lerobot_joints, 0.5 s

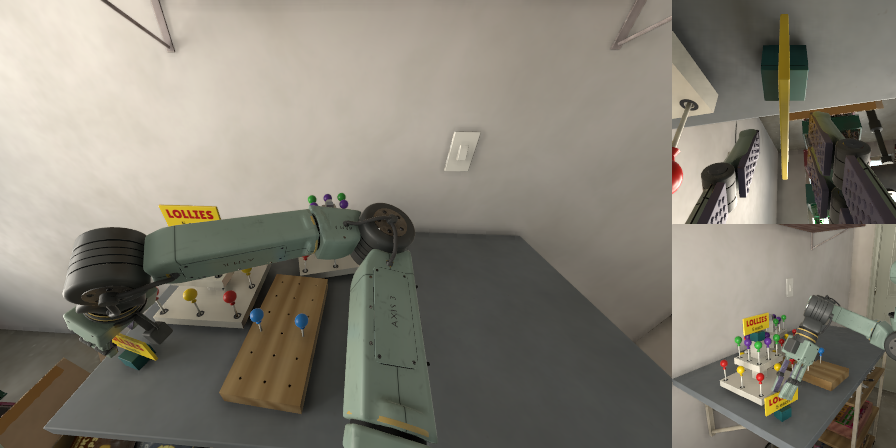R joints -10 104 -71 126 -92 71 -134, 297 486 89, -6 57 -82, -99 -11 0, 34. Torso joints 581. Base. Camera 238 35 471, 77 33 -54, 39 -92 0
{"j1.pos": -9.5, "j2.pos": 103.8, "j3.pos": -71.0, "j4.pos": 126.4, "j5.pos": -92.1, "j6.pos": 71.2, "j7.pos": -133.9, "grip.pos": 28, "t1.pos": 581.3, "forward.pos": 0.0, "left.pos": 0.0, "turn_left.pos": 0.0}

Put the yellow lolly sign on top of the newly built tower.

{"j1.pos": -9.3, "j2.pos": 102.1, "j3.pos": -75.0, "j4.pos": 128.3, "j5.pos": -96.2, "j6.pos": 69.1, "j7.pos": -132.4, "grip.pos": 28, "t1.pos": 581.4, "forward.pos": -0.3, "left.pos": 0.1, "turn_left.pos": 0.0}
